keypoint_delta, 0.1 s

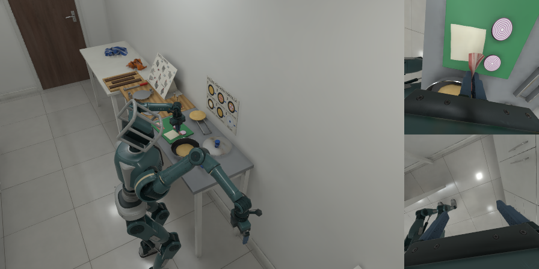R 186 1255 780, 0 100 0, 39 0 -92, 110. L -172 1353 1685, -1 100 1, 82 1 58, 5. Base. Camera 1439, 0 64 77, 100 -1 0

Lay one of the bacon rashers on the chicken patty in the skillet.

R500500500 L527500457505500501497500497
